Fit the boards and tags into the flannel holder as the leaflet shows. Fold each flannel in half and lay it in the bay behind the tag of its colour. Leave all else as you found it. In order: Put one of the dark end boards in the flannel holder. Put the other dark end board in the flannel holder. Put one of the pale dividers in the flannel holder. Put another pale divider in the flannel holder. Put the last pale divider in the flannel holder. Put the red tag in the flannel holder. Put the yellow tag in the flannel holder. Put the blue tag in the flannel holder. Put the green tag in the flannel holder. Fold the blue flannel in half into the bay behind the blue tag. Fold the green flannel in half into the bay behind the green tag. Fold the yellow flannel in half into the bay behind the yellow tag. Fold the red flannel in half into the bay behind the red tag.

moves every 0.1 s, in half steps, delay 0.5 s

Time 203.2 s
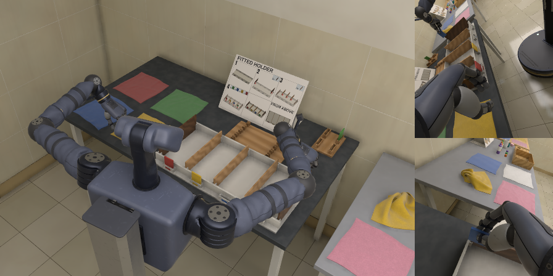C541 R611795557523593529580499440001t514538624i523554625m505553626r490543556l478542551e580743478 L405786595500600500412500547026t515473624i523432625m506433625r490460566l479461559e351744540

R485496494500492500500
R475494491500488500500
R469494490500484500500
R461492487500478500500
R454490484500474500500
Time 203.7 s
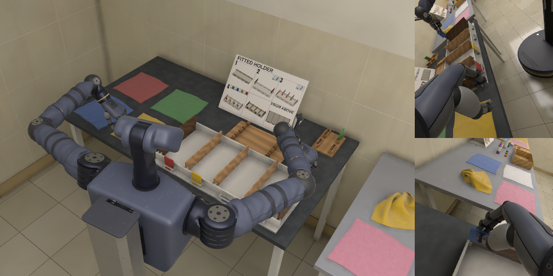C541 R610795557522593530581499441001t514538624i523554625m505553626r490543556l478542551e581743478 L405786595500600500412500547026t515473624i523432625m506433625r490460566l479461559e351744540

R446488483500470500500
R442488483500468500500
R440488480500466502500
R438490480500466502500
R438494480500466500500
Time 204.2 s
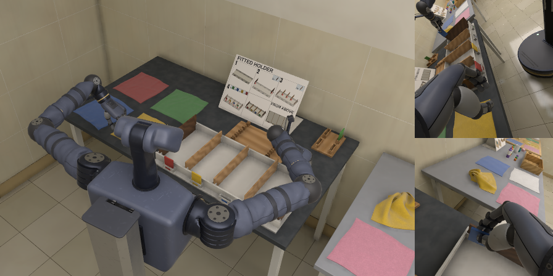C541 R601793554517593533590499456001t514538624i523554625m505553626r490543556l478542551e585742471 L405786594500600500412500547026t515473624i523432625m506433625r490460566l479461559e351744540

R438498480500466500500
R438502482500466500500
R438502482500466500500
R440502482500466502500
R440502482500466502500
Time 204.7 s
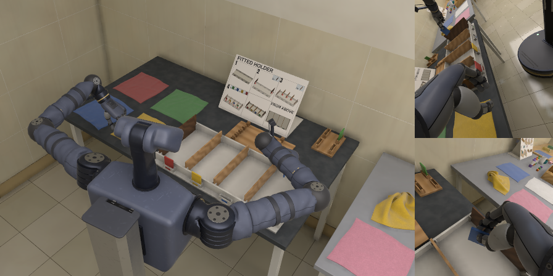C541 R583790549506593537599499487001t514538624i523554625m505553626r490543556l478542551e589740462 L405786594500600500412500547026t515473624i523432625m506433625r490460566l479461559e351744540

R438502480500466500500
R438502480500466500500
R438502482500466500500
R438502482500466500500
R438502482500466502500
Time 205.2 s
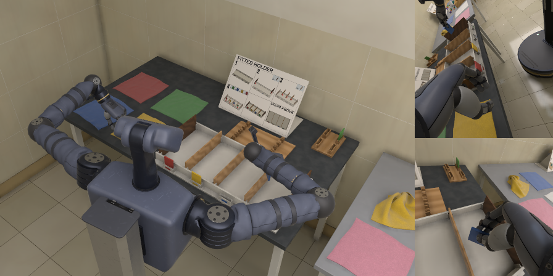C541 R565790544493593537598499520001t514538624i523554625m505553626r490543556l478542551e591740456 L405786594500600500412500547026t515473624i523432625m506433625r490460566l479461559e351744540

R440502482500466502500
R440502482500466500500
R438502482500466500500
R437502484500468500500
R443506485500470500500e497494510
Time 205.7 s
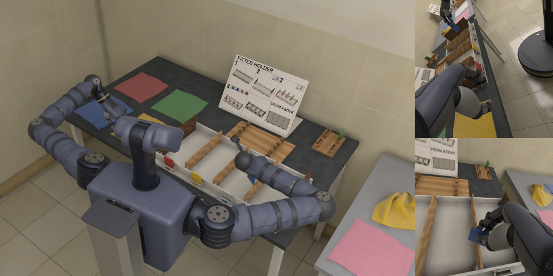C541 R547791539482593533586499551001t514538624i523554625m505553626r490543556l478542551e592741453 L405786594500600500412500547026t515473624i523432625m506433625r490460566l479461559e351744540

R457520487500476500500e495502509
R469532492500482502500e498520504
R484540496e498526502
R496542500500498500500e500522502
R500538498
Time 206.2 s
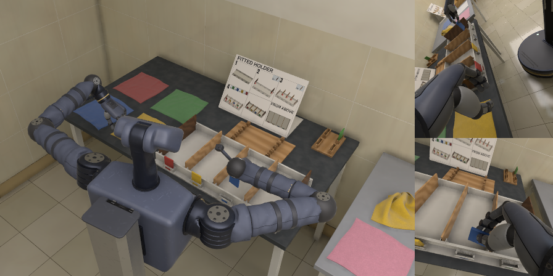C541 R531792535474593527568499573001t514538624i523554625m505553626r490543556l478542551e591742454 L405786594500600500412500547026t515473624i523432625m506433625r490460566l479461559e351744540

R500528500
R500524500
R500526498
R502524500t501520492i498489495m501489494
R502520500
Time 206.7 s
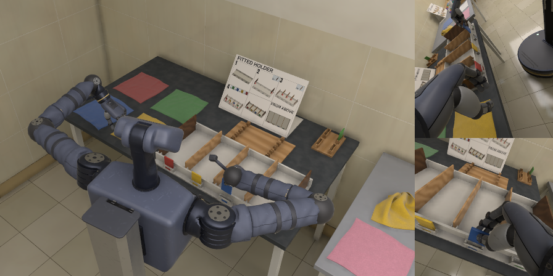C541 R526802533471593523560499580001t514538624i523554625m505553626r490543556l478542551e591747456 L405786594500600500412500547026t515473624i523432625m506433625r490460566l479461559e351744540

R500510500
Rm498490495
hold
R500500498
hold
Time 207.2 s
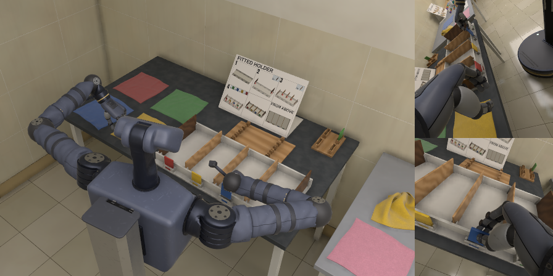C541 R526809533471593523560499580000t514538624i523553625m507553626r490543556l478542551e590751456 L405786594500600500412500547026t515473624i523432625m506433625r490460566l479461559e351744540

R500502502500502498500i498491496m499489494
R500502504498502498500
R500502504499504496500
R500502504499504496500
R500506502m501488494
R500506500
